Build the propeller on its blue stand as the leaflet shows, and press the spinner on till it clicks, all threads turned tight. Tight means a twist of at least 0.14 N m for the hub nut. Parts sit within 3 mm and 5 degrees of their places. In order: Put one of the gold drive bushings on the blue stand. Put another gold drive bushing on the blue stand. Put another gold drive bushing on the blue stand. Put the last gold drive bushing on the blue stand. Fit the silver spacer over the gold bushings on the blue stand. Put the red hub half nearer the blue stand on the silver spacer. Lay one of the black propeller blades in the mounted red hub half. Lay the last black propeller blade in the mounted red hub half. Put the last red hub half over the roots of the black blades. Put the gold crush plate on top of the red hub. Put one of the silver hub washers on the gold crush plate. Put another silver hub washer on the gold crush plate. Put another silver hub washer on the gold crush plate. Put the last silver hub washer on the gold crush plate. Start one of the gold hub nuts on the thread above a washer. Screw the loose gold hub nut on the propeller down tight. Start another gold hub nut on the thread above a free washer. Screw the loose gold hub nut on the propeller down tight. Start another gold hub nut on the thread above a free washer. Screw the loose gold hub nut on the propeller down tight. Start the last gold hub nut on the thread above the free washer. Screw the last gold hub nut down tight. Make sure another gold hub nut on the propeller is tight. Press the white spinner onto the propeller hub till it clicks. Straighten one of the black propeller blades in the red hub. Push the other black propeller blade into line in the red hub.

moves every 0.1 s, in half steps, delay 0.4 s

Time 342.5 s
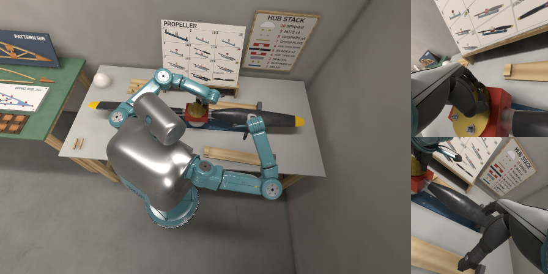C562 R565726387500600500533500594096t515478618i521615618m504617620e577712303 L504756448500600500565500424008t517469607i518437608m506457574e452691440

Lt500500499
L500500500500504500500t500500498i500503498
L500500500500508500500t501496497i501506496m500500497
L500500500500512500500t501492496i501509495
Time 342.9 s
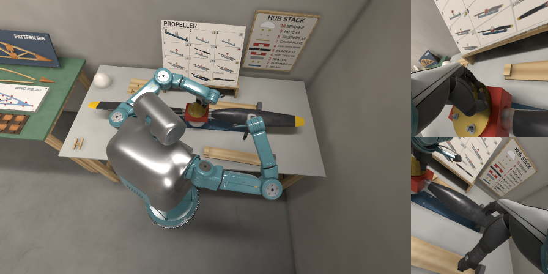C562 R565726387500600500533500594096t515478618i521615618m504617620e577712303 L504756448500600500564500423003t517466607i518440608m506457574e452691441

L500498500500516500500m500500497
L502498499500528500500t501492497i502509496m500500497
L502498499500550500500m500500497
L501498502500574500500m500500497
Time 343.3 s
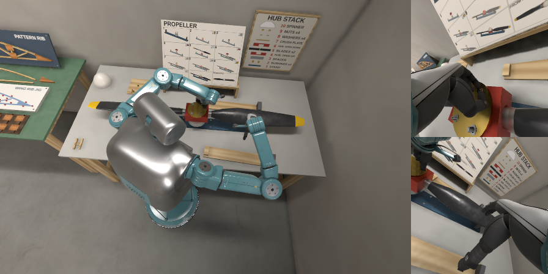C562 R565726387500600500533500594096t515478618i521615618m504617620e577712303 L504757448500600500561500421002t518466606i518442607m507457572e451691441

L501500502500594500500t501492496m500500497e439474533
L502500501500606500500
L502500501500612500500m500500497e413484539
L502500501500612500500
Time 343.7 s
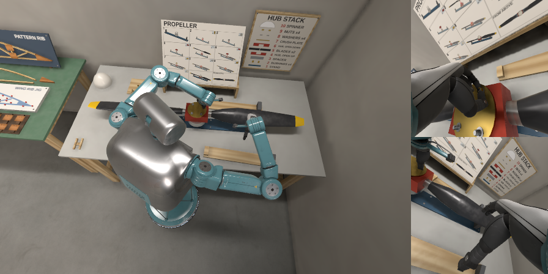C562 R565726387500600500533500594096t515478618i521615618m504617620e577712303 L504756448500600500542500409001t518465606i519442608m507456569e447689443

L504500501498612501500e411502531
L504500499498606501500m500499498
L504500499499594498500
L503502497498586501500e462496507
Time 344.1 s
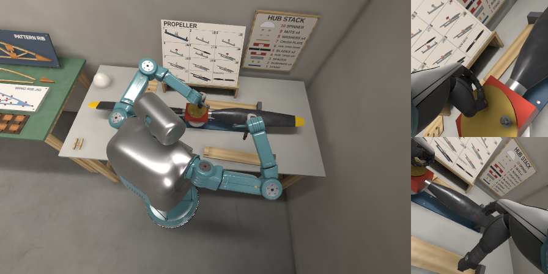C562 R565726387500600500533500594096t515478618i521615618m504617620e577712303 L504757449499600500468500405001t517465606i519443608m507456566e432685451

L503500497498580501500
L503500497499572498500
L504500499499568498500
L504500499500572500500e500576515
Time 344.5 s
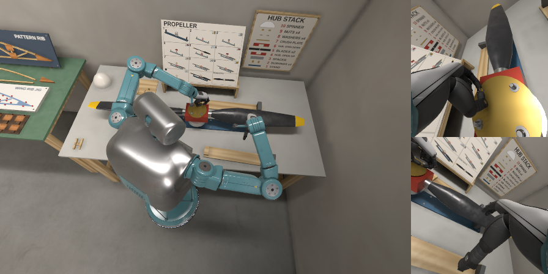C562 R565726387500600500533500594096t515478618i521615618m504617620e577712303 L505757449499600500408500462001t517465606i519443608m507456563e415686456

L503498497502580499500e514602512
L503500495500586500500e536598502
L503500495500580500500
L501500496500568500500
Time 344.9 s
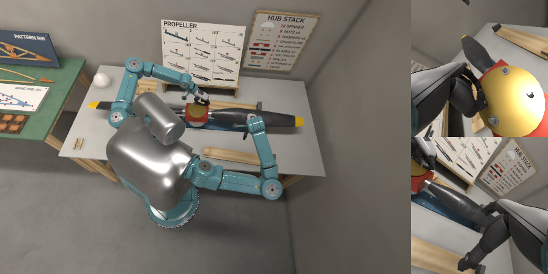C562 R565726387500600500533500594096t515478618i521615618m504617620e577712302 L505757449500600500401500515001t518466606i519443608m507455563e412690458

L501500496501544502500
L501500496499520502500
hold
L501500496501500502500
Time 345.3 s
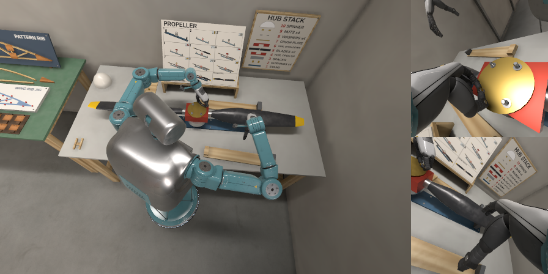C562 R565726387500600500533500594096t515478618i521615618m504617620e577712303 L506757449501600500426501567001t518466606i519443608m507455563e418708459

hold
Lt501492496i501507496
Lt500496498i500503498
L501500498502498501500t500501500i499500500
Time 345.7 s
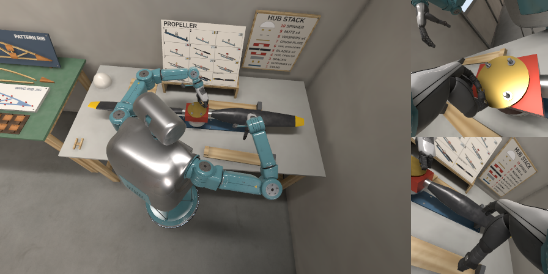C562 R565726387500600500533500594096t515478618i521615618m504617620e577712303 L506757449501600499435501576001t518466606i519443608m507455563e422709457

L501500498502494501500i500499500
L499500498501492502500t500502500i500498500
L499500498501486502500t500502500i500498500
L499500498501480502500t500504501i500497500
L498500499501462502500t500503500
L498500501501440502500t500502499
